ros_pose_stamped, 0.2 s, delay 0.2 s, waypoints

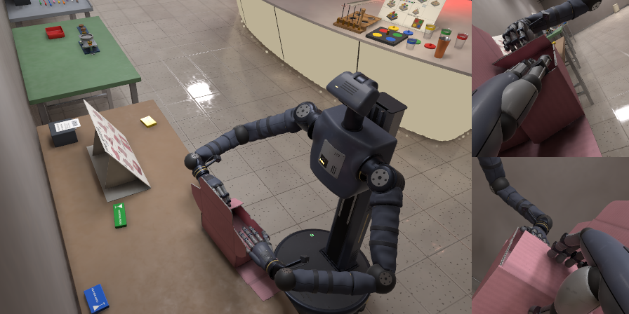R 533 -116 891, -6 65 -76, -7 75 65, 70, tips 15 4 124, 21 89 125, 4 89 125, -12 90 122, -27 90 109. L 492 104 812, -12 -54 -83, -12 84 -53, 29, tips 55 -104 75, 26 -143 97, 4 -153 102, -18 -145 97, -40 -124 84. Base. Camera 1040 853 2045, -38 -67 -64, -88 48 3
right_pose: {position: {x: 0.5326, y: -0.1158, z: 0.8912}, orientation: {x: 0.045, y: -0.937, z: -0.347, w: 0.015}}
right_gripper: {position: 0.0696}
right_thumb: {thumb_x: 0.0153, thumb_y: 0.0045, thumb_z: 0.1242}
right_index: {index_x: 0.0209, index_y: 0.0892, index_z: 0.1254}
right_middle: {middle_x: 0.0042, middle_y: 0.0890, middle_z: 0.1247}
right_ring: {ring_x: -0.0125, ring_y: 0.0901, ring_z: 0.1217}
right_little: {little_x: -0.0271, little_y: 0.0903, little_z: 0.1088}
left_pose: {position: {x: 0.4916, y: 0.1035, z: 0.8118}, orientation: {x: 0.042, y: -0.956, z: 0.280, w: 0.077}}
left_gripper: {position: 0.0295}
left_thumb: {thumb_x: 0.0549, thumb_y: -0.1037, thumb_z: 0.0747}
left_index: {index_x: 0.0263, index_y: -0.1433, index_z: 0.0971}
left_middle: {middle_x: 0.0044, middle_y: -0.1530, middle_z: 0.1023}
left_ring: {ring_x: -0.0176, ring_y: -0.1448, ring_z: 0.0975}
left_little: {little_x: -0.0398, little_y: -0.1242, little_z: 0.0840}
base: {forward: 0.0000, left: 0.0000, turn_left: 0.000}

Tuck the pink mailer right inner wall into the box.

right_pose: {position: {x: 0.5330, y: -0.1089, z: 0.8845}, orientation: {x: 0.046, y: -0.961, z: -0.272, w: 0.011}}
right_gripper: {position: 0.0699}
right_thumb: {thumb_x: 0.0154, thumb_y: 0.0043, thumb_z: 0.1242}
right_index: {index_x: 0.0208, index_y: 0.0897, index_z: 0.1253}
right_middle: {middle_x: 0.0042, middle_y: 0.0901, middle_z: 0.1250}
right_ring: {ring_x: -0.0125, ring_y: 0.0903, ring_z: 0.1217}
right_little: {little_x: -0.0283, little_y: 0.0918, little_z: 0.1087}
left_pose: {position: {x: 0.4898, y: 0.1035, z: 0.8024}, orientation: {x: 0.044, y: -0.957, z: 0.275, w: 0.084}}
left_gripper: {position: 0.0301}
left_thumb: {thumb_x: 0.0568, thumb_y: -0.1029, thumb_z: 0.0763}
left_middle: {middle_x: 0.0045, middle_y: -0.1532, middle_z: 0.1021}
left_ring: {ring_x: -0.0172, ring_y: -0.1444, ring_z: 0.0974}
left_little: {little_x: -0.0399, little_y: -0.1225, little_z: 0.0857}
base: {forward: 0.0000, left: 0.0000, turn_left: -0.001}
